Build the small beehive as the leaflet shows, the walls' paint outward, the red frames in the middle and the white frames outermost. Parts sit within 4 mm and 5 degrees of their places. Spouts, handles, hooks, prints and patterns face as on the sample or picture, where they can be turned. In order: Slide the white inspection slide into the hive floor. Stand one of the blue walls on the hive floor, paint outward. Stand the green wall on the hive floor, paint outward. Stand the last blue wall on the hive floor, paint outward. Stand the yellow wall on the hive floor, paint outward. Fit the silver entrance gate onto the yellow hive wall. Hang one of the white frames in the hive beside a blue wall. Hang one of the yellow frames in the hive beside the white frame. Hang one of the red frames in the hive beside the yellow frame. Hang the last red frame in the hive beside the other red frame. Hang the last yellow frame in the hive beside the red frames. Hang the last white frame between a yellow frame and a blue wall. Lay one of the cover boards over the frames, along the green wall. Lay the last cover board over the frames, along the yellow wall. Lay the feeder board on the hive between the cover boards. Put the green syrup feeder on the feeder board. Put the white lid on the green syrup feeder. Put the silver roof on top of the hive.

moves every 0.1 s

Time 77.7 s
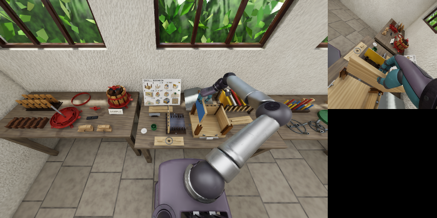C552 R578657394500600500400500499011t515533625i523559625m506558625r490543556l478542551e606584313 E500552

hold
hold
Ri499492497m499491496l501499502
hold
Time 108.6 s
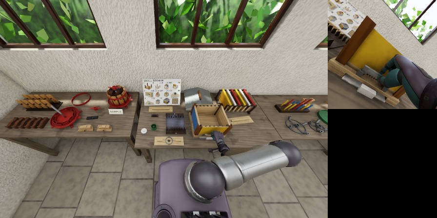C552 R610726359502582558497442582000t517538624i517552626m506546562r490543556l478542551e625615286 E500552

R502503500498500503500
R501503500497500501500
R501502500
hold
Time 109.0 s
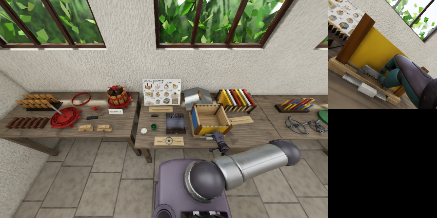C552 R610727359501583556498444583000t517538624i517553626m506546562r490543556l478542551e625615287 E500552

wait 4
R498500499
hold
hold
Rt501513495i502486494
hold
hold
Rt501506498i501492497
Rt500499500i500499500
Rt500497500i499502500
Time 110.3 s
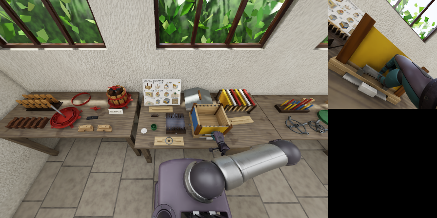C552 R610727359501583555498445583000t516538624i517554626m506546562r490543556l478542551e624615287 E500552

Rt500496500i499504500
Rt500494500i499507499m500499503r500499502l500499501
R499499499t500496501i499508499m500500504r500500504l501497503
R498496497500500501500t500499500m500499505r500499505l500498504
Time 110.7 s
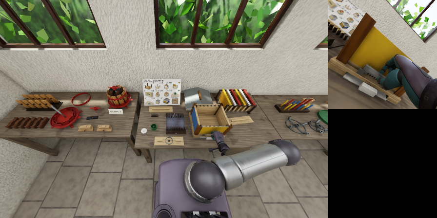C552 R610727359501583555498445583004t516532624i517557625m506545565r490543558l478541552e625615288 E500552

R498492494t499501500i498507500m500497505r500497505l501498506
R497490489t499501500m500498505r500497504e502491492
R498491485499500501500i498505501m500500503r500499504l501500504e503489488
R498496481i500500501m500500502r500500502l500500502
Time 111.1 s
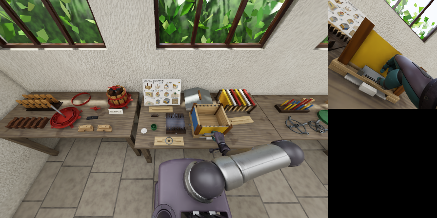C552 R609725356500583555498445583006t515533624i515564625m506543571r490540563l479539558e625613285 E500552

R499501479i500497500m500500502r500500502l500500502
R499508483i500496500m500500502r500500502
R499513490m500500502
R499515500i500499500m500501502
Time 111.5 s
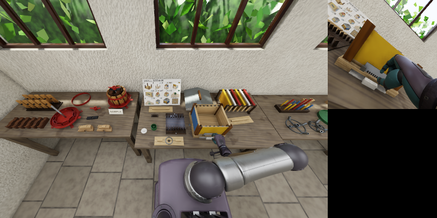C552 R609727351499584555499445584004t515533624i515561625m507543573r490540566l479539559e626614283 E500552

R499513507
R499509511
R499506512
R499504512
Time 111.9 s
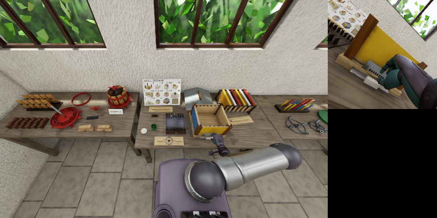C552 R609730354499584554499446584005t515533624i515561625m507544574r490540566l479539560e625617285 E500552

R499503510
R499502507
hold
hold
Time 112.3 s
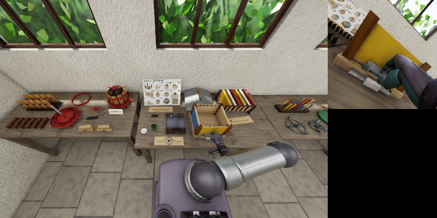C552 R609731356499584554499446584005t515533624i515561625m507544574r490540566l479539560e625619286 E500552

hold
hold
R499495491
R499489483
R499481477
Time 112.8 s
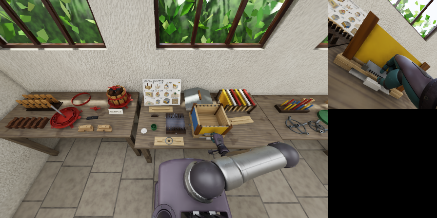C552 R609731355499584554499446584005t515533624i515561625m507544574r490540566l479539560e625617285 E500552

R499472478
R500461484e502462484
R500450491e499451486
R499441496e495443488
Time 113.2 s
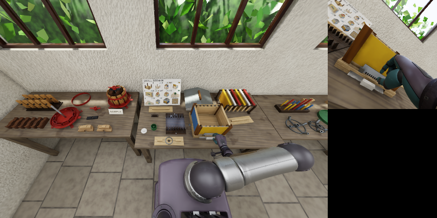C552 R609720349499584555499445584005t515533624i515561625m507544574r490540566l479539560e626607281 E500552

R499437498
R498435499
R498437500
R498445500
